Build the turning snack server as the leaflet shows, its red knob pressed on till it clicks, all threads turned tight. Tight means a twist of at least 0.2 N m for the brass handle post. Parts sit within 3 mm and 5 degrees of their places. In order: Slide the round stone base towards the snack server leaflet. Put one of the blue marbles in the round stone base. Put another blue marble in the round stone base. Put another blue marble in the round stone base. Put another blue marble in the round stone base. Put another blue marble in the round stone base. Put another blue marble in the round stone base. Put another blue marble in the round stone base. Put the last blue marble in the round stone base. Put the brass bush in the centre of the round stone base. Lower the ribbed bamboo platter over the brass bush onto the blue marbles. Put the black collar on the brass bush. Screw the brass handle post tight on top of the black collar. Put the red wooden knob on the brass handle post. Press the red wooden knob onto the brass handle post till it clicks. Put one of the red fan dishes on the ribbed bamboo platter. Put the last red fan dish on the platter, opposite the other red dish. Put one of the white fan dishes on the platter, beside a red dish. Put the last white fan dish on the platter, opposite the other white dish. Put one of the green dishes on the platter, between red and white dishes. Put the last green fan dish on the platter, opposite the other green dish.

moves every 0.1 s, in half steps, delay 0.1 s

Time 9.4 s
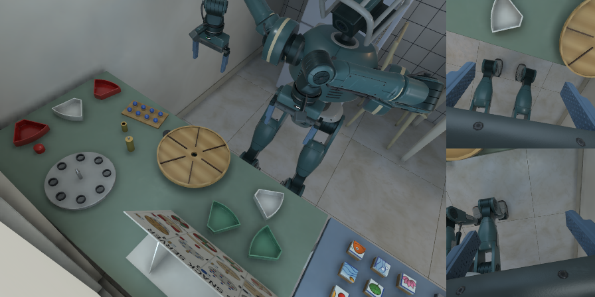C553 R509653462501600500414501551110e524596535 L565637373500600499414501551110e638595378

hold
Re487518503
Re466548506
Re453570504
Re452578499
Re454578492
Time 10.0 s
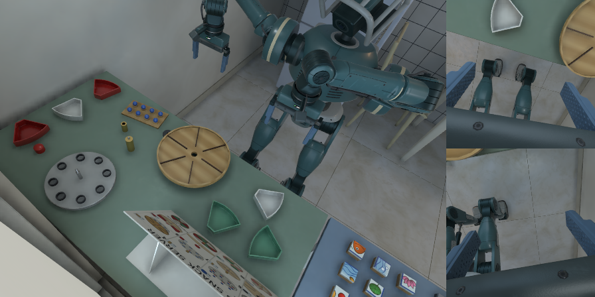C553 R509653462501600500414501551110e516609536 L565637373500600499414501551110e638596378

Re457576487
Re462574483
Re469564479
Re475556480
Re481542482
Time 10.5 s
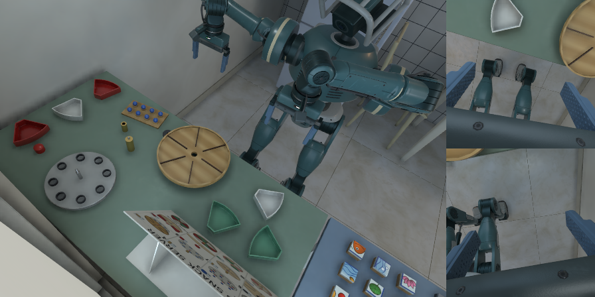C553 R509653462500600500414500551110e507627532 L565637373500600499414501551110e639595378

hold
Re492518491
hold
hold
hold
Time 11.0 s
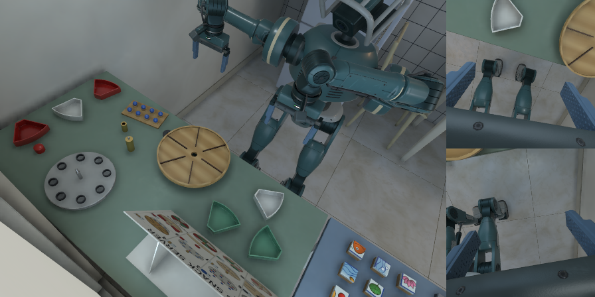C553 R509653462500600500414500551110e505631530 L565637373500600499414501551110e638595378

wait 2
R502502499499500498500
hold
R502504499497498497500
R502506499498498494500
R502508496498496494500
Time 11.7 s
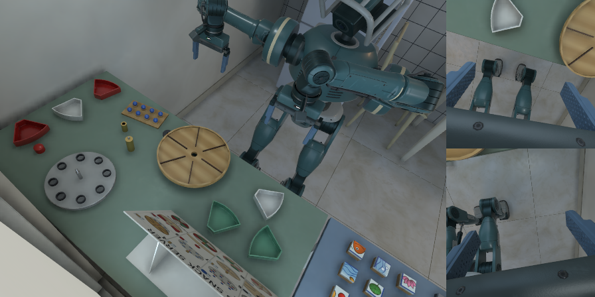C553 R510654462503600499414503550110e505634529 L565637373500600499414501551110e639595378

R503510492496494493500
R505512490493494492500
R506514489493494492500
R508514488494490490500
R511514482494488490500e496520493 Le501500502
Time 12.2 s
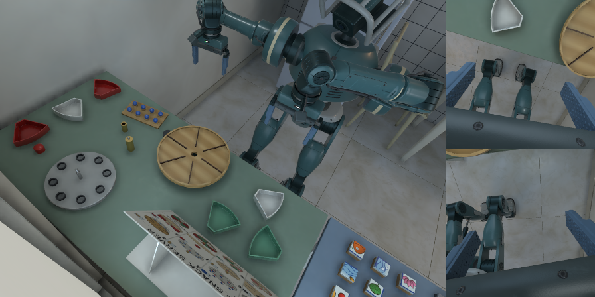C553 R511657460509599495411511545110e504638529 L565637373500600499414501551110e639595378

R511514480491486489500e495526485
R516514473490484488500e490528482
R519516470492482488500
R521514469491480489500e490524477
R524512463489478491500e489520472
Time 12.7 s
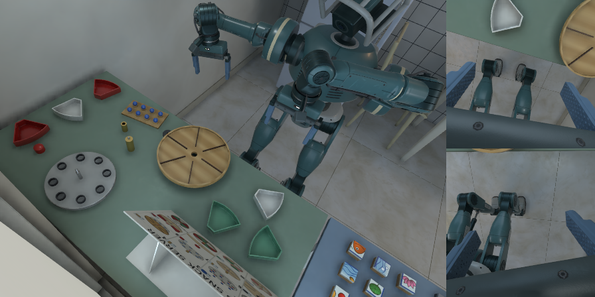C553 R515661453521597490408523531110e502644524 L565637373500600499414501551110e638595378

R527510461491478489500e488516468
R528506460491476492500e487512461
R530506458492474494500e487506461
R534504457492472497500e486502454
R534500457493470498500e486494454
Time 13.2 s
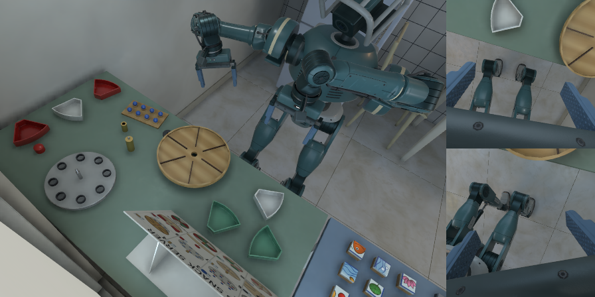C553 R523663442531594488405531505110e499647514 L565637373500600499414501551110e639595378

R536500459494470500500e486492454
R535498461496470501500e489480454
R535498464497470503500e491478450
R534496466497472505500e492468454
R530496471498474507500e493466458
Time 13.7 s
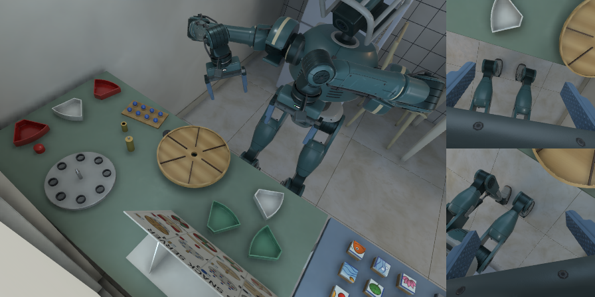C553 R531663433532595493407530480110e496642501 L565637373500600499414501551110e639595378

R526494475499474508500e497460460 Le501500502
R523496478500476513500e500452463
R517496480502478514500e502448466
R513496484502480514500e505450472
R508496488502482514500e507450478
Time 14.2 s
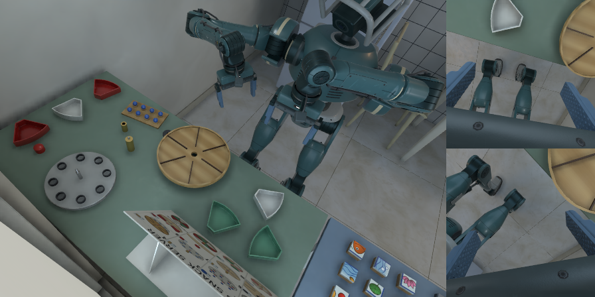C553 R537661426523597500411521460110e496630491 L565637372500600499414501551110e639595378

R504496489503486516500e509450479
R499496493505488515500e511448485
R495496494505490515500e512450490
R492494497502492514500e513454494
R490494498502492514500e515456495
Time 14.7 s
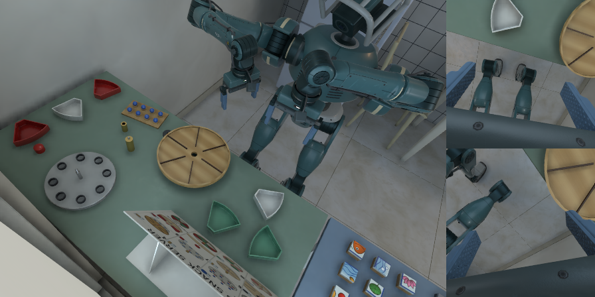C553 R537660424507600505414509449110e499617487 L565637373500600499414501551110e638595378

R489494499503494513500e514458498
R487494500504496510500e514464498
R487494500504498510500e511470501
R490494501502498509500e510476499
R493494501501498507500e508480501
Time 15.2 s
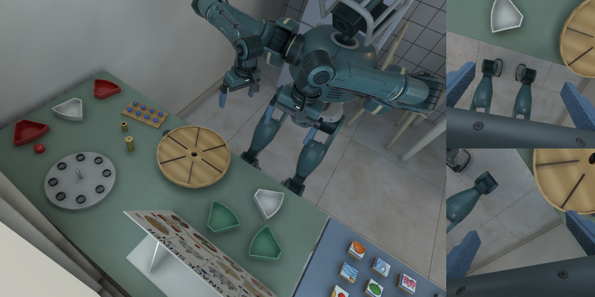C553 R534659424497600508416502446110e502608487 L565637373500600499414501551110e638595378

R493496501501500504500
R494498502501500504500e504490502
Re504492502
R500500500
hold
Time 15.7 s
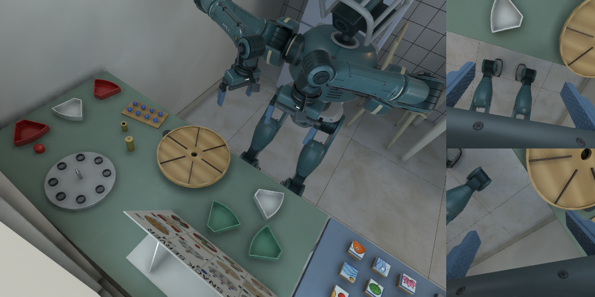C553 R533658424494599509416500446110e503605487 L565637373500600499414501551110e639595378

hold
R528498499499500498500
R560494499497500497500
R595490497495500497500
R622488498493500495500e532456454
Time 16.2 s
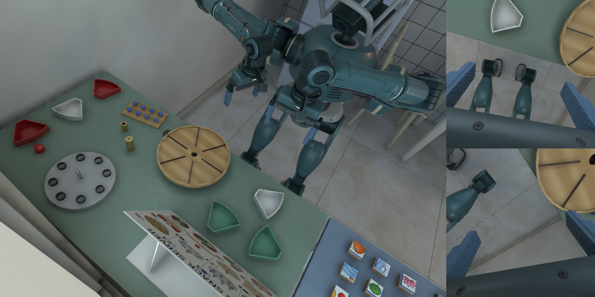C553 R547657424496600506416500446110e505602483 L565637373500600499414501551110e638595378

R636488499493500495500e544448444
R639488499495500494500e553448439
R633490498495500494500e559452436
R625492498495500494500e562456441
R595504500496500495500
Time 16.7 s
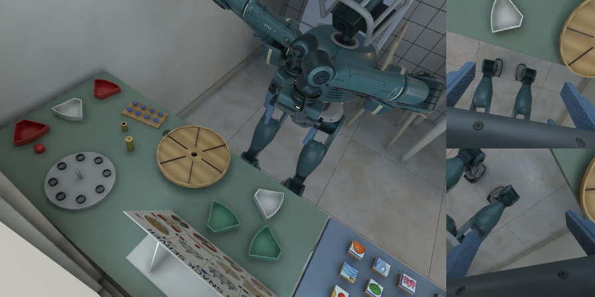C553 R581655424499600501416500446110e519589467 L565637373500600499414501551110e638595378

R560514499496500495500
R527512498
hold
hold
R500500500
hold
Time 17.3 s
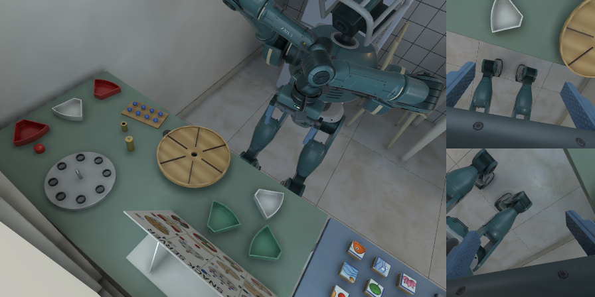C553 R586657423501600500416500446110e523587463 L565637373500600499414501551110e638595378

B503498495
B507494486
B512489475
B517485465
B522481455
B526477446
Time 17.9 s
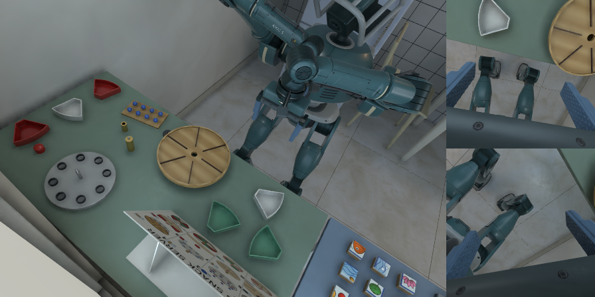C553 R573657425500600500411500455110e514587471 L547637377500600499420500559110e620595375

B529474439
B531471432
B534468427
B536466422
B537464419
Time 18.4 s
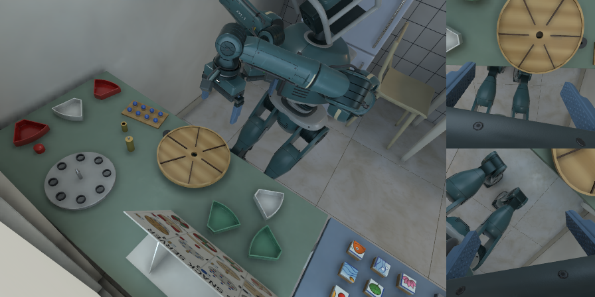C553 R543657434500600500403500476110e494588495 L507637393500600499435501576110e573595375

B538464418
B538464418
B537464419
B536465421
B535467425
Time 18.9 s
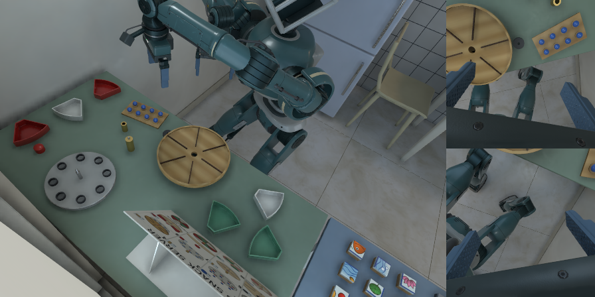C553 R508657456500600500400500506110e479588528 L461637427500600499460501592110e519595391

B533470431
B530473437
B526476444
B522479452
B518484462
